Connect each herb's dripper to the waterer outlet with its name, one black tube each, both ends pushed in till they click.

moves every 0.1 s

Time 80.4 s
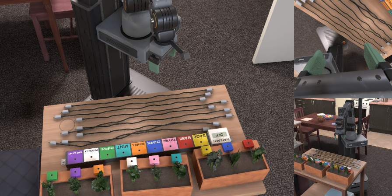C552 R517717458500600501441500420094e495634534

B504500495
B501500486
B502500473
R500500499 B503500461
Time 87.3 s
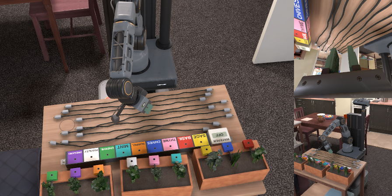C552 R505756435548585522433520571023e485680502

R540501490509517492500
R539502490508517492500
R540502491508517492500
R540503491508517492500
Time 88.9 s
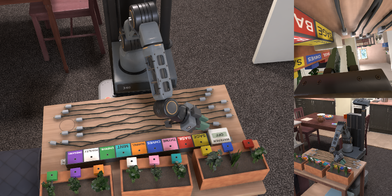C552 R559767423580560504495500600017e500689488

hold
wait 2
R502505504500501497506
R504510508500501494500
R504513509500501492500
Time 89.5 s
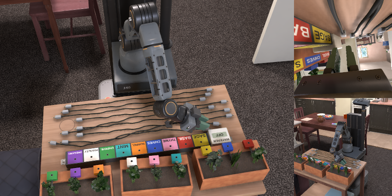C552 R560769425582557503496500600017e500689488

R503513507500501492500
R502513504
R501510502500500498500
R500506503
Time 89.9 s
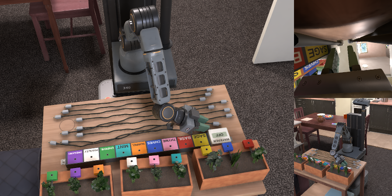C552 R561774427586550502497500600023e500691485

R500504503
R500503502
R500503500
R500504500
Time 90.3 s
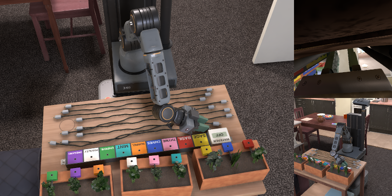C552 R561775428586550503497500600023e501691485

R500504500
hold
hold
R500502500501500500476
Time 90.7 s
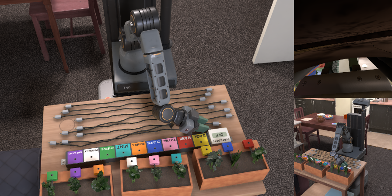C552 R561776427586550502497501600024e501691485

hold
hold
hold
hold
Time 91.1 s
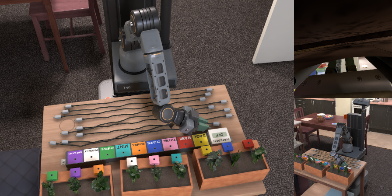C552 R561776427586551502497501600013e501691485

hold
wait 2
R497495500
R495487500
R491476500498498502500
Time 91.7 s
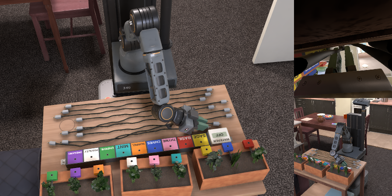C552 R560774427586550503497500600012e500690486

R490471500494494504500
R490471499491491507500
R491474499489489509500
R491476500487488510500
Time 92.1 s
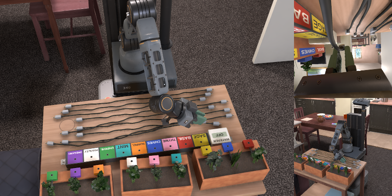C552 R556763427581558506485510598012e497686492

R491477500487487510500
R491478499487487510500
R490479499488488510500
R489480499487488510500
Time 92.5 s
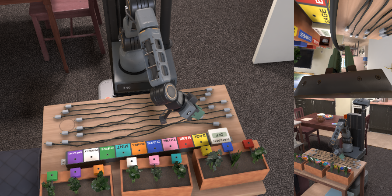C552 R552753427570571508465525591012e496682498

R488480499487488510500
R487481499488488510500
R486482499488488510500
R485484498488488510500
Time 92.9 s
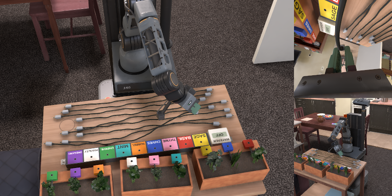C552 R547745427558581505446534577012e495680502

R484485498487488510500
R483487497487488510500
R482488496487487510500
R482488495488487510500
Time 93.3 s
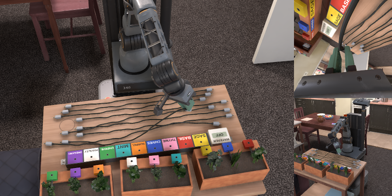C552 R540740425545589499429537559012e494679506

R482489494488488510500
R482490493487488510500
R481492492487488510500
R481494491487488510500
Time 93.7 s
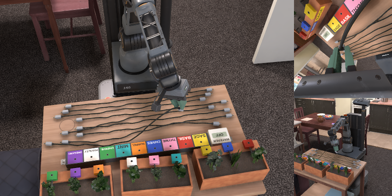C552 R532735423533594489415535538012e493678509

R482496490487488510500
R484502489487488510500
R487509488488488510500
R490515488488488510500
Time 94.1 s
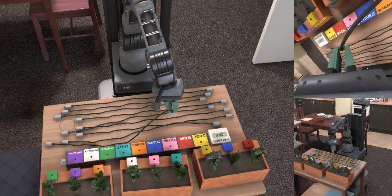C552 R525736418523595477405527517012e492677511

R493518488487488510500
R496520489487488510500
R498521491487488510500
R499522492487488510500
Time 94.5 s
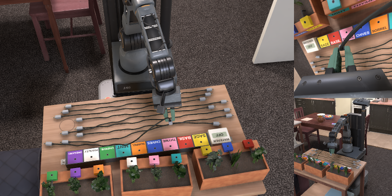C552 R523744413515592463401514495012e493677511

R499523491488488509500
R500526490490490508500
R501528490492493506500
R501525491495496503500
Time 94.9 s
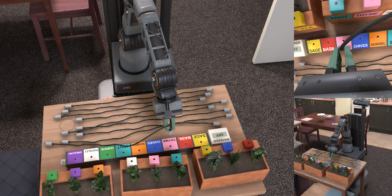C552 R523755410510587452402500480012e494678508

R500518493
R500509496
hold
hold
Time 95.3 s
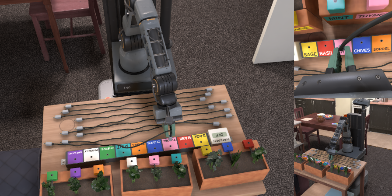C552 R523760408510586450402499479012e495679505

hold
R500500500
R500503499
R501508499
R502512499
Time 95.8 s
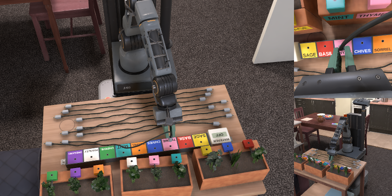C552 R523762407510586450402500479012e495679505

R502513499
R501512499
R500510499
R500507500
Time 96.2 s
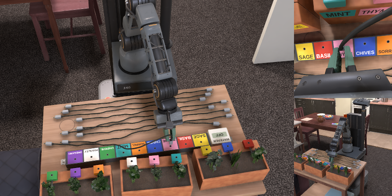C552 R524767407510586450402500479012e496681502

R500505500
R500505500
R500505500
R500505500
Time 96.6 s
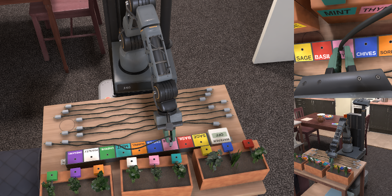C552 R524768407511586450402500479012e497681501

R500505500501501501500
R500507501502500501500
R500508501
R499508501502500500500
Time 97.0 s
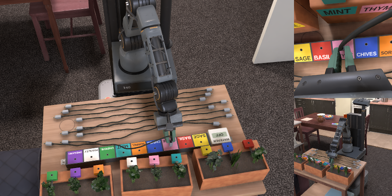C552 R524769407510586450402499479012e497681501

R499508501
R499509501503500501500
R499509501503500501500
hold
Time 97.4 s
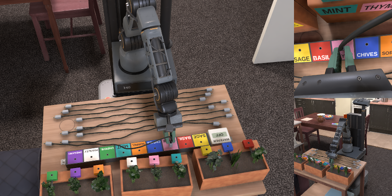C552 R524770407510586451402499479012e497682500

hold
R500504501
R500501501501500500500
R500500500500500500500
R500499500
hold
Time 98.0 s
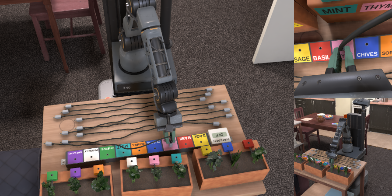C552 R524770407510587451402499479012e497682500

R500500500
hold
hold
R500500500500500500512
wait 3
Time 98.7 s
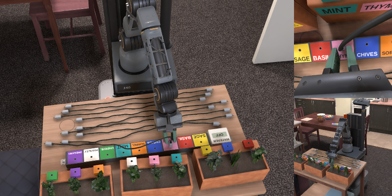C552 R524770407510587451402499479024e497682500

hold
hold
R499496502
R498489505
R497480508
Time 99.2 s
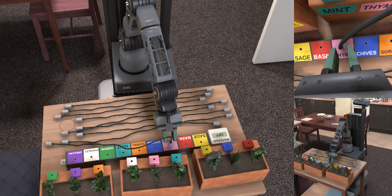C552 R524768408510587451402499479024e497681502

R496472510500499501500
R493465512502498503500
R490459514505495506500
R486458514508492509500
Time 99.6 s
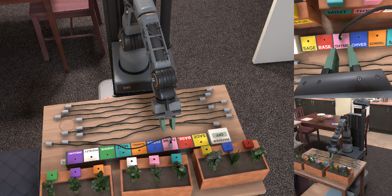C552 R521754413508588454403496475024e494677511

R482460513510490512500
R477464510511490513500
R471468508511490513500
R465474506511489513500
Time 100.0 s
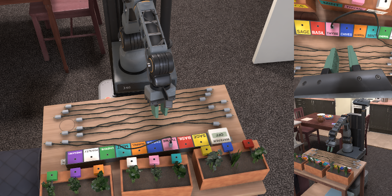C552 R514741417500594466408486463024e492676514

R461481503511489513500
R458489500511490513500
R456496497511490514500
R456501497510489513500
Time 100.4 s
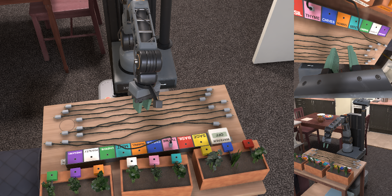C552 R497734418486597480419477446024e490677511

R457503496510489513500
R456504495510490513500
R457505495511490514500
R457506496511490513500
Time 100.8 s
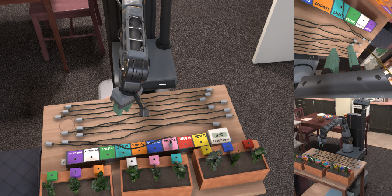C552 R477735416469595492435473429024e488679505

R457507496510489513500
R457508496510489513500
R458509496510489513500
R458510496510490513500
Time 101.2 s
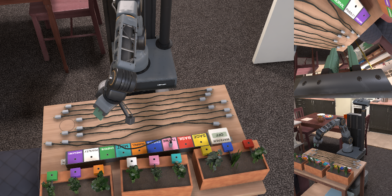C552 R459738415453588500452475416024e486681499

R458511496510490514500
R458513496510489514500
R458513496510489513500
R459514497510490513500
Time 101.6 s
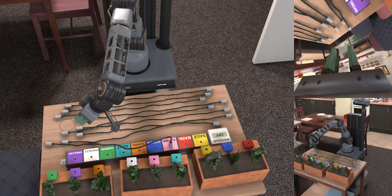C552 R441743413437578504470481407024e482684494

R460516497510490513500
R460519497510489513500
R461521497510489513500
R463524498510490512500
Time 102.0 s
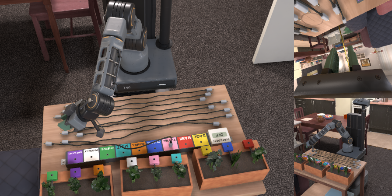C552 R424751412423564504487491401024e478688488

R465527498508492510500
R468528498506494508500
R476527499503496505500
R484523500
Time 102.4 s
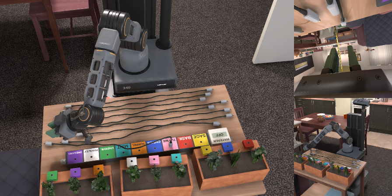C552 R412761412417555503496500400024e473693482

R489518500500499501500
R494512500
R498505500
R500501500
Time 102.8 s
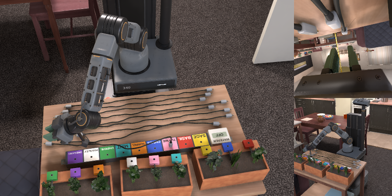C552 R408767412416554502497500400024e471696480

hold
hold
R499506497
R498512494500501499500
R498516493
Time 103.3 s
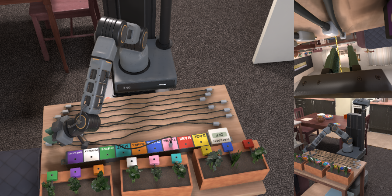C552 R408770410416555503497500400024e471697479

R498516495
R499514497
R500511498
R500507499
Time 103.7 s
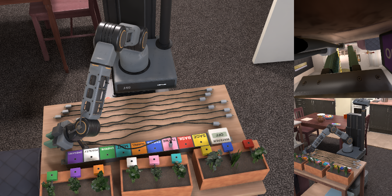C552 R407776409416555503496500400024e470701476

R500505500
R500504500500501500500
R500504500
R500503500
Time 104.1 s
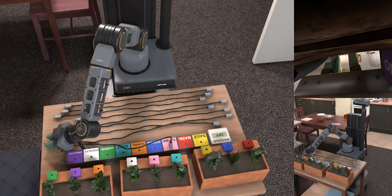C552 R407777409416555504496500400024e469702475

hold
R500502500500500500476
hold
hold
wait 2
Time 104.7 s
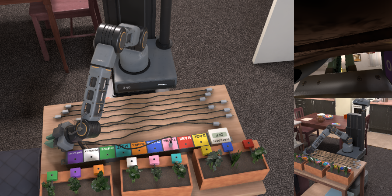C552 R407777410416554504495500400013e469702475

hold
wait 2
R502495499
R505487500
R509477500499500499500
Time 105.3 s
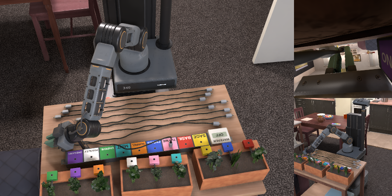C552 R408775409416555504496500400012e470701476

R513471500498502497500
R517465500495505494500
R521461501493507492500
R524461501491509489500
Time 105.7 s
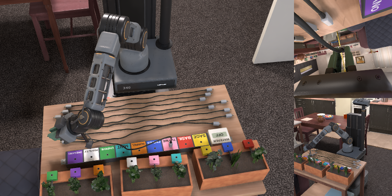C552 R415761409421561505490494401012e474694481

R525464501490510488500
R526467501489511488500
R527468502489511488500
R529470503489511487500
